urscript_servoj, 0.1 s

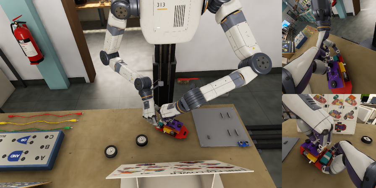R joints -15 24 -36 116 -14 -45 78, 380 -60 25, 16 51 -84, 96 -27 2, 34, tips 20 14 124, 16 82 125, 6 44 73, -10 40 65, -22 40 58. L joints 47 25 -77 93 80 -61 -53, 402 -21 68, 0 1 -100, 34 94 1, 0, tips 5 -36 125, 26 -56 126, 6 -45 74, -10 -41 66, -22 -39 60. Torso joints 838. Base. Camera 932 -108 771, -72 -5 -70, -1 100 -7
servoj([-0.2615, 0.4186, -0.6284, 2.0169, -0.2423, -0.7868, 1.3550]) # right
rq_move(165) # right
set_thumb([0.020, 0.014, 0.124]) # right
set_index([0.016, 0.082, 0.125]) # right
set_middle([0.006, 0.044, 0.073]) # right
set_ring([-0.010, 0.040, 0.065]) # right
set_little([-0.022, 0.040, 0.058]) # right
servoj([0.8245, 0.4359, -1.3408, 1.6262, 1.4011, -1.0723, -0.9300]) # left
rq_move(255) # left
set_thumb([0.005, -0.036, 0.125]) # left
set_index([0.026, -0.056, 0.126]) # left
set_middle([0.006, -0.045, 0.074]) # left
set_ring([-0.010, -0.041, 0.066]) # left
set_little([-0.022, -0.039, 0.060]) # left
set_torso([0.838])
set_base([0.000, 0.000, 0.0000])

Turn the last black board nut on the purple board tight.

servoj([-0.2596, 0.4148, -0.6326, 1.9958, -0.2420, -0.7869, 1.3531]) # right
rq_move(171) # right
set_thumb([0.015, 0.015, 0.124]) # right
set_index([0.015, 0.079, 0.125]) # right
set_middle([0.006, 0.044, 0.072]) # right
set_little([-0.021, 0.040, 0.058]) # right
servoj([0.8256, 0.4321, -1.3403, 1.6195, 1.4045, -1.0734, -0.9342]) # left
rq_move(249) # left
set_thumb([0.001, -0.034, 0.124]) # left
set_index([0.029, -0.060, 0.126]) # left
set_little([-0.021, -0.039, 0.059]) # left
set_base([0.000, 0.000, -0.0002])
